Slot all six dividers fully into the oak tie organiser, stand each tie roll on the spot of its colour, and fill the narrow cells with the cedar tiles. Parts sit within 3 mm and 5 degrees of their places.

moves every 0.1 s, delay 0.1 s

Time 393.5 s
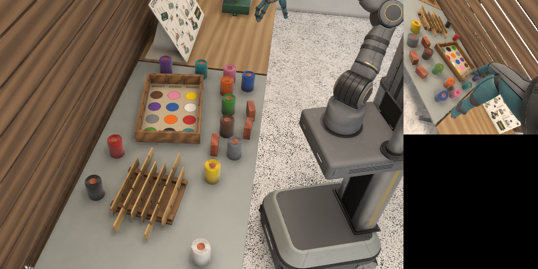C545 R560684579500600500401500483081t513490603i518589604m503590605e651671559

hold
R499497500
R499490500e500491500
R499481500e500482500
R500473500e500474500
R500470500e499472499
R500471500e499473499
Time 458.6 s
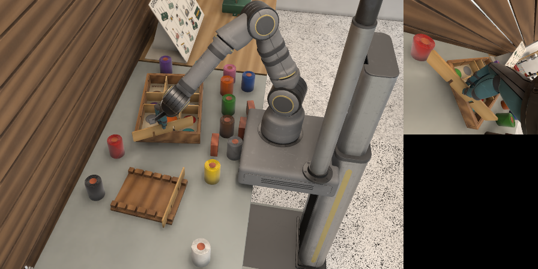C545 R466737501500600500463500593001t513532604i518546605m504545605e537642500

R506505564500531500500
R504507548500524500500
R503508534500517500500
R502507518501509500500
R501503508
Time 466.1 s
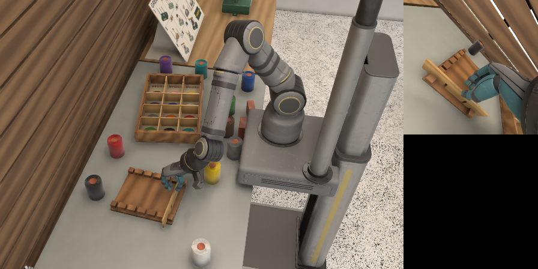C545 R477749442500600500404500527012t513527605i518552606m504551605e526648489

hold
R500508501
R500516501
R500521501
R500518500
R500511500
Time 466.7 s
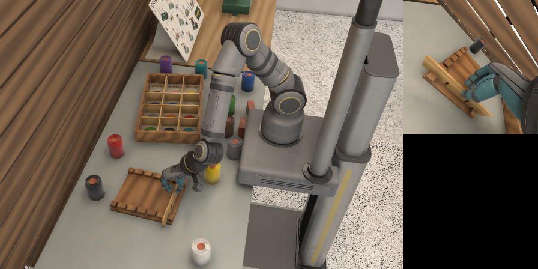C545 R477753442500600500404500527012t513527605i518552606m504551605e524650489

hold
R500501501
hold
hold
Rt500506500i500494499m500494500
hold
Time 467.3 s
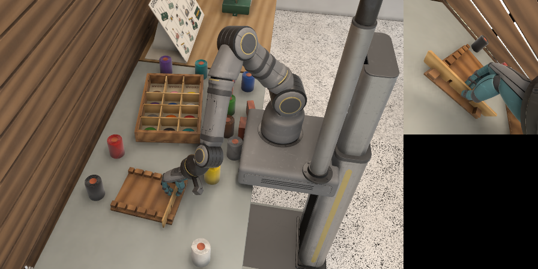C545 R477756442500600500404500527012t513527605i518552606m504551605e522652488

hold
hold
Rt500503499i500498500m499498499
Rt500505499i500496500m499497498
Rt500506498i499494499m499496498
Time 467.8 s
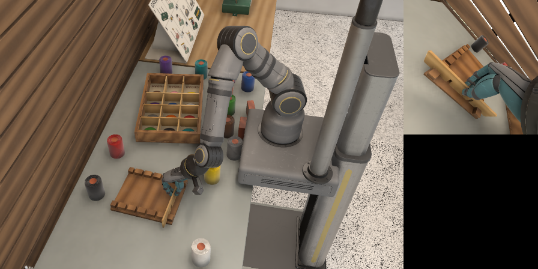C545 R477756442500600500404500527003t513531605i518547605m503547606e522652488

Rt500508498i499494499m500496498
Rt501509497i499494498m501496497
Rt501510497m502496498
hold
hold
R500489500
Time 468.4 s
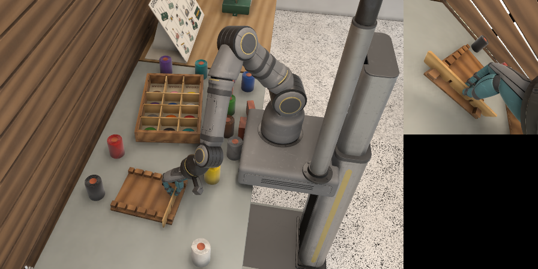C545 R477756442500600500404500527001t512532605i517545606m504546605e522652488

R500477500
R500468502
R499467506500501500500
R497472518500505500500
R494478533500509500500
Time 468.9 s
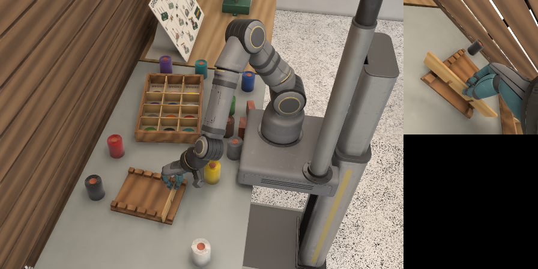C545 R477747443500600500404500527001t512532605i517545606m504546605e528647490

R488484553500515500500
R481488566500518500500
R473491575500520500500
R468492578500521500500
R465494579500521500500
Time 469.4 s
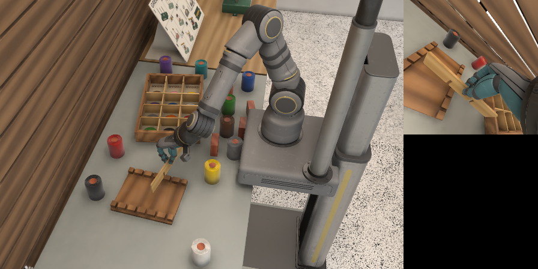C545 R471739464500600500411500546001t512532605i517545606m504546605e539641495

R465494580500521500500
R468496581501521500500
R472497582501522500500
R481497583501523500500
R490498585500524501500
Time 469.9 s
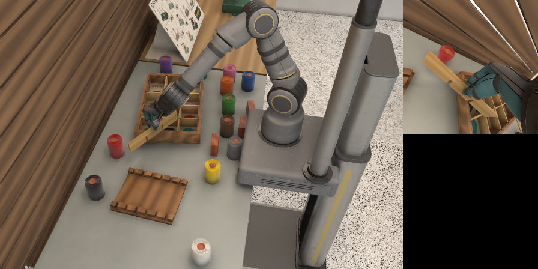C545 R456737503501600500433501574001t512532605i517545606m504546605e535643505

R503498585500525501500
R513499585500525501500
R523500583501525500500
R529501581501524500500
R531502579501524500500
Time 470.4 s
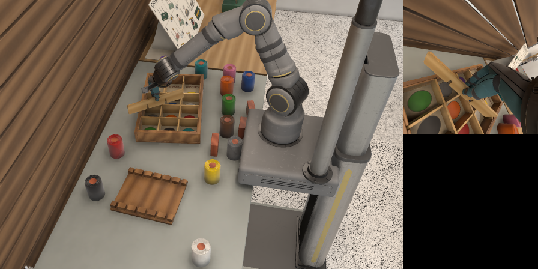C545 R459737536500600499461501592001t512532605i517545606m504546605e536645511

R529502578500524500500e503507523
R522503572500522500500
R515505564500519500500
R508506549501514500500
R503507536501510500500
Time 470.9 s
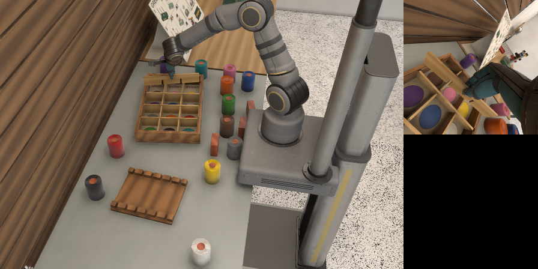C545 R470738568500600499494501600001t512532605i517545606m504546605e537648520

R501505520501506500500
hold
hold
hold
hold
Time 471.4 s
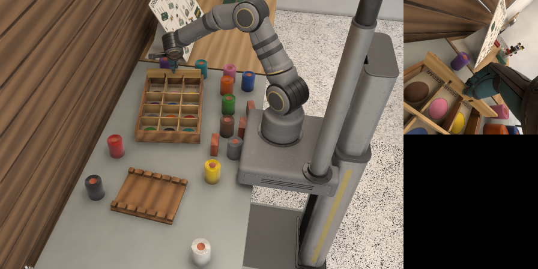C545 R471740578500600500504500600001t512532605i517545606m504546605e534651525

hold
hold
R499500499
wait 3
R501501501500500502500
R502502501500500505500
R503503501501500507500
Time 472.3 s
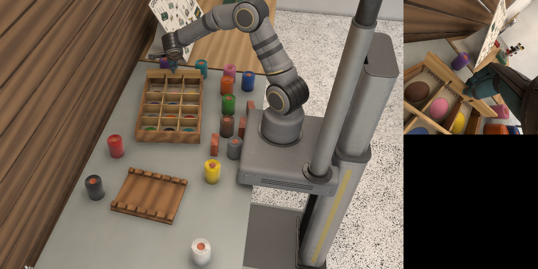C545 R471740577499600500504500600001t512532605i517545606m504546605e534651525

R503504501501500508500
R502506500
R501507501
R500508500
R500508500
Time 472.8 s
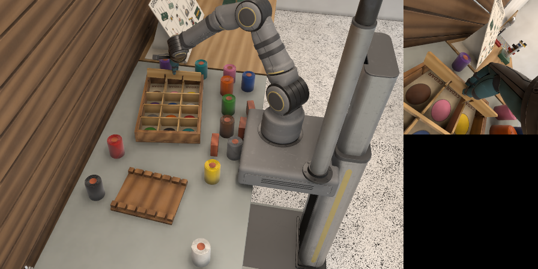C545 R472742578491600501504499600001t512532605i517545606m504546605e536650524

R500508500
R500507500
R501505500
R502503500
R502503500500500498500
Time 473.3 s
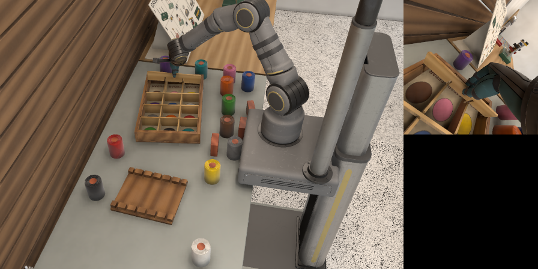C545 R472745578491600501504499600001t512532605i517545606m504546605e534651525

R500503500499500496500
R499505500499500494500
R498505500500500494500
R498506500500500496500
R498505500
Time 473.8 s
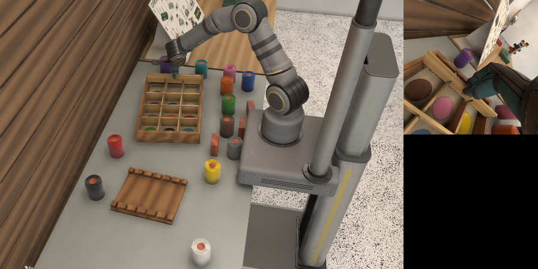C545 R472747578497600501504499600001t513532605i517545606m504546605e532653526

R499508500
R499510500
R500513500
R501515501
R500514500
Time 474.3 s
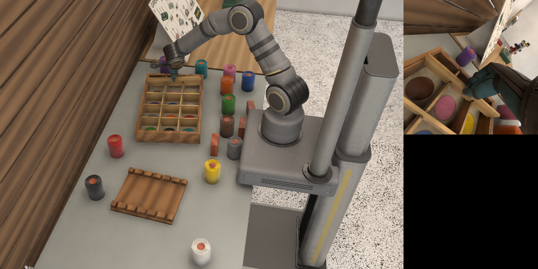C545 R471750578498600501504500600001t513532605i517545606m504546605e531655527

R500512500
R500509500
R500506500
hold
hold
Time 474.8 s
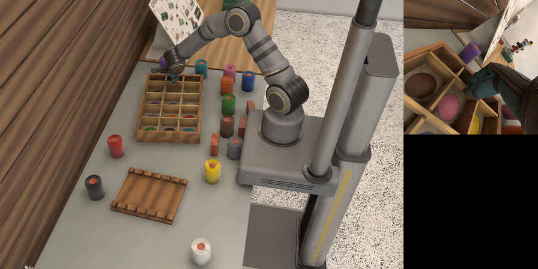C545 R471755578498600501504500600001t513532605i517545606m504546605e529657528

hold
Rt500501500i500500499m499500500
R500499500t500501500i500499500m500499500
Rt500499500i500501500m500501500
Rt500499500i500501500m501502500
Rt500498500i500502500m500503500
R500498500t500497500i500503500m500503500
R500490500t500493499i500509500m500508500
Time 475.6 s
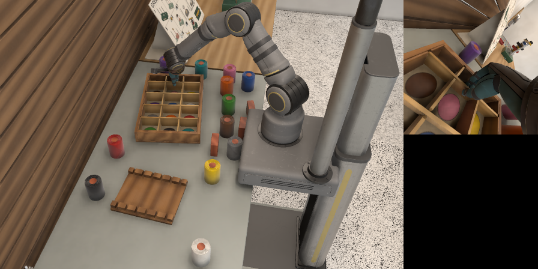C545 R471755578498600501504500600005t512530605i517547606m505548605e529657528

R499481502t500488499i500513499m500513500
R496473511500499499500t500484499i500517499m500516500
R491471524t500482500i500518500m499518500
R485474543500497499500t500482500i500518500m499519500
R480480557500496499500m499513500
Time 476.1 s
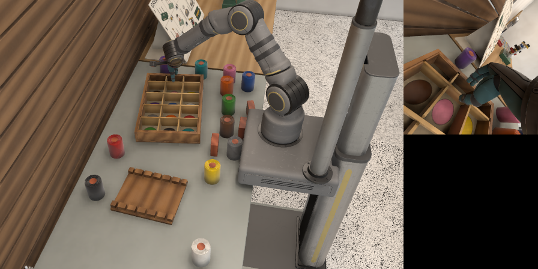C545 R470746582499600501503500600043t512512605i517567606m504568605e531656529

R478488562500496499500m500507500
R479494558500496499500
R483501546
R488504534500497500500
R493505519
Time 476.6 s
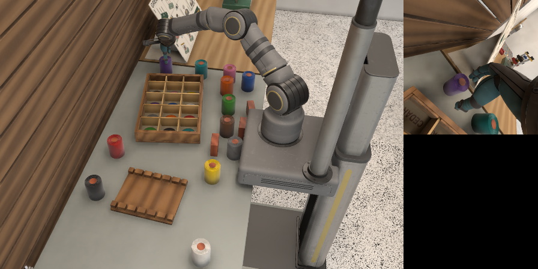C545 R461742606500600500498500600063t512502605i517577605m504577605e527671540

R497502509
R499501502
hold
hold
R500510499
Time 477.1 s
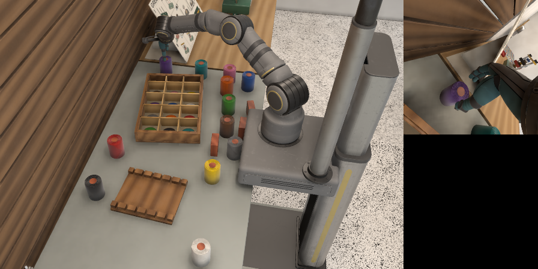C545 R460743609500600500496500600063t512502605i517577605m504577605e526674541

R500520499
R500526499
R500524500
R500515500
hold
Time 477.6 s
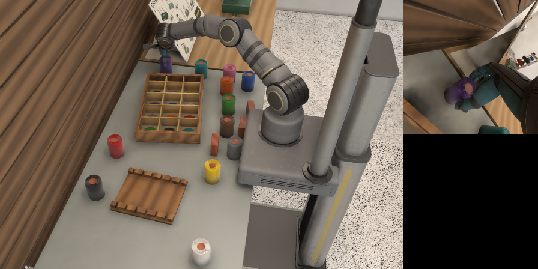C545 R460751609500600500496500600063t512502605i517577605m504577605e525676541

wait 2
Rt500503500i500497500m500497500
Rt500505500i500495500m500495500
hold
Rt500505500i500495500m500495500
Rt500504500i500495500m500495500
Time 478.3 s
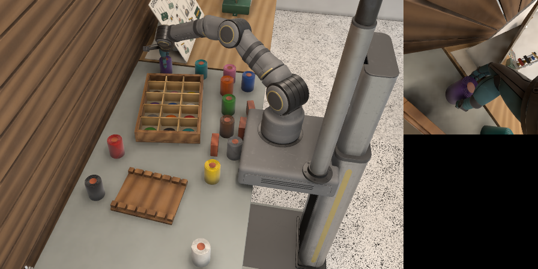C545 R460752609500600500496500600054t512506605i517572605m504573605e525677542

Rt500504500i500495500m500495500
Rt500504500i500495500m500495500
Rt500499500i500501500m500495500
Rt500504500i500498500m500499500
Rt501511499i500494499m500498499
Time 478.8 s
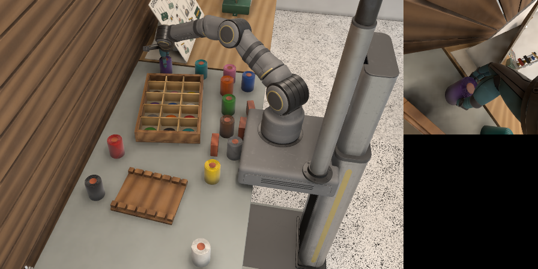C545 R460752609500600500496500600049t512507605i517569605m504568606e525677542

Rt501518498i500489499m500496499
Rt501518498
R500498500t501518498i500488499m500493499
R500489500
R499478498
R498465489500496500500
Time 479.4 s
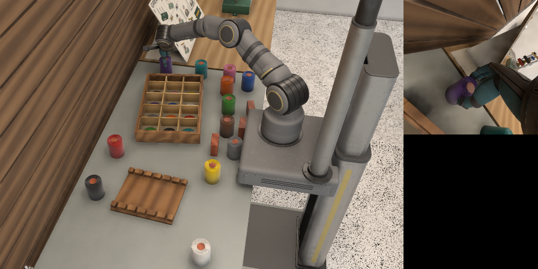C545 R460750609500600500496500600045t512510605i518568605m504568605e525676541

R497457477500492500500
R495456459500485500500
R493460442500480500500
R492470430500476500500
R491477424500473499500
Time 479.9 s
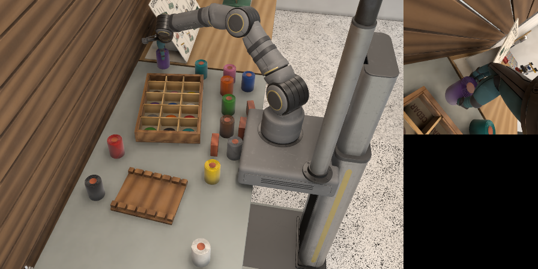C545 R458735597500600500482500598045t512510605i518568605m504567605e531662536

R490486422500472499500
R490492424499473499500
R491498431499476500500
R493502441499479500500
R494506455499484500500
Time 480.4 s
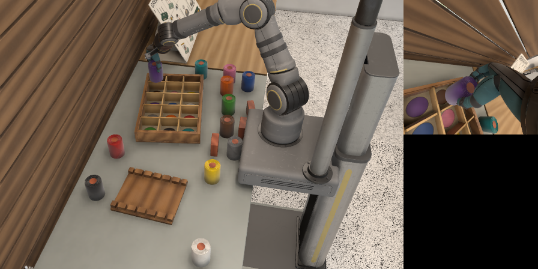C545 R454728565500600501445500584045t512510605i518568605m504567605e539648524

R496508468499488500500
R497506482
hold
hold
hold
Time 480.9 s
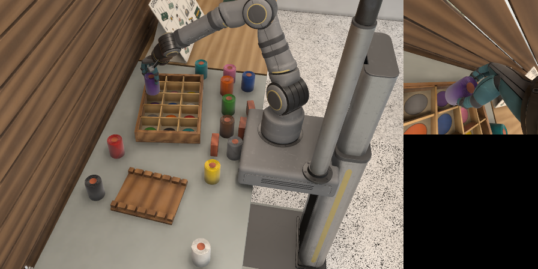C545 R452730551500600500432500573045t512510605i518568605m504567605e540646521

hold
hold
hold
R500501501
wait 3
R500505501501500500500
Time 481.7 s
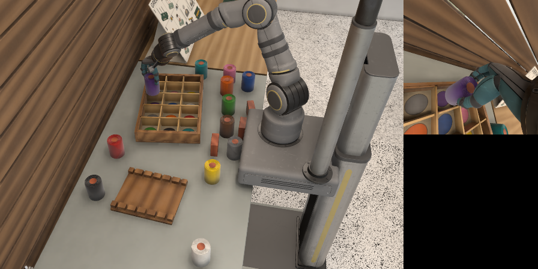C545 R452731552500600500432500574045t512510605i518568605m504567605e540647521

R500512501501500501500
R500521500
R500526500
R500530500
R500531500
